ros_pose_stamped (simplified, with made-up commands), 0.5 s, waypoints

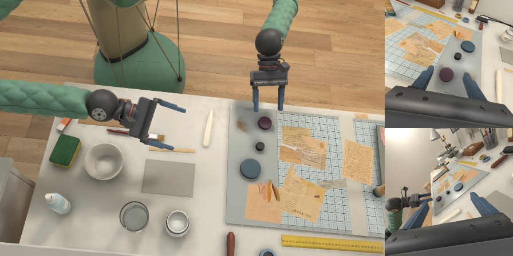R 678 -315 165, 75 61 -27, 48 -78 -41, 100. L 779 -1 74, 66 -46 -60, -57 -82 -1, 70. Camera 962 -574 1020, -27 32 -91, 65 76 7
right_pose: {position: {x: 0.6783, y: -0.3153, z: 0.1651}, orientation: {x: -0.791, y: -0.095, z: -0.511, w: 0.322}}
right_gripper: {position: 0.0996}
left_pose: {position: {x: 0.7791, y: -0.0007, z: 0.0744}, orientation: {x: 0.852, y: -0.270, z: 0.428, w: 0.133}}
left_gripper: {position: 0.0704}

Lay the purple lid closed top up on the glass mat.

right_pose: {position: {x: 0.6779, y: -0.3153, z: 0.1654}, orientation: {x: -0.791, y: -0.094, z: -0.511, w: 0.322}}
left_pose: {position: {x: 0.7503, y: 0.0191, z: 0.1087}, orientation: {x: 0.852, y: -0.270, z: 0.429, w: 0.133}}
left_gripper: {position: 0.1004}
